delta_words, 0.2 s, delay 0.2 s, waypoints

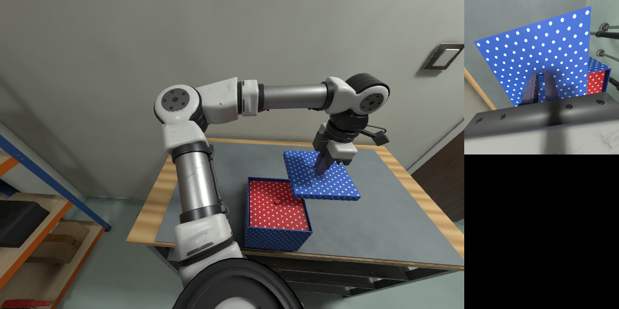R 258 365 324, -1 100 1, -7 1 -100, 13. Base. Camera 587, 0 69 72, 100 0 0

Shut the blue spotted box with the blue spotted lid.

R left 93 up 2 near 44 ccw 1 tipleft 1 close 12 B500501500
